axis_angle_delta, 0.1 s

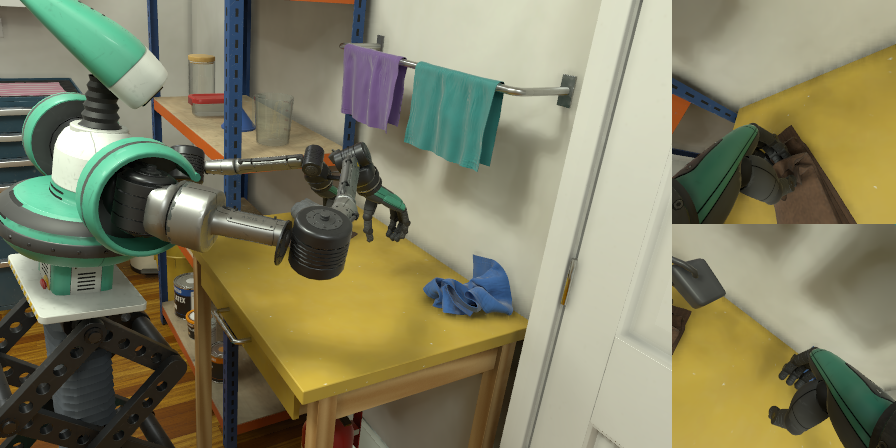R 600 -199 978, 0 0 -100, 99 -14 0, 40, tips 15 19 124, 21 74 125, 4 74 125, -12 75 122, -28 76 110. L 644 39 894, -9 -3 -100, -95 -31 10, 20, tips 15 -29 124, 21 -64 125, 4 -65 125, -13 -65 122, -28 -67 110. Base. Camera -272 -1127 1515, 58 72 -38, 80 -60 7

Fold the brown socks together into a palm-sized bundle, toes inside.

right position: 0.0 0.0 0.0; gripper: 4.0; thumb: 0.0 0.0 0.0; index: 0.0 -0.1 0.0; middle: 0.0 0.0 0.0; ring: 0.0 0.0 0.0; little: 0.0 0.0 0.0
left position: 0.2 0.0 0.0; gripper: 2.6; thumb: 0.0 0.5 0.0; index: 0.0 -0.5 0.0; middle: 0.0 -0.5 0.0; ring: 0.0 -0.5 0.0; little: 0.0 -0.5 0.0
base: 0.0 0.0 0.0
